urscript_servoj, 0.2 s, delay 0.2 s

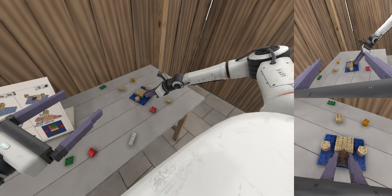R joints 87 67 -122 92 -109 11 19, 586 -354 43, 65 27 -71, 38 -92 0, 31. L joints 9 16 -12 140 -125 64 -23, 425 7 315, 54 -83 -14, -84 -53 -14, 128. Torso joints 309. Base. Camera 137 -44 559, 58 -39 -72, -55 -83 0
servoj([1.5225, 1.1612, -2.1263, 1.6128, -1.9049, 0.1995, 0.3340]) # right
rq_move(194) # right
servoj([0.1649, 0.2802, -0.2110, 2.4520, -2.1862, 1.1089, -0.4035]) # left
rq_move(0) # left
set_torso([0.309])
set_base([0.000, 0.000, 0.0000])

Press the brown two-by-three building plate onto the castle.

servoj([1.4563, 1.1364, -2.0946, 1.5766, -1.9660, 0.1785, 0.3809]) # right
rq_move(255) # right
servoj([0.1658, 0.2798, -0.2117, 2.4503, -2.1863, 1.1088, -0.4038]) # left
set_base([0.000, 0.000, -0.0002])
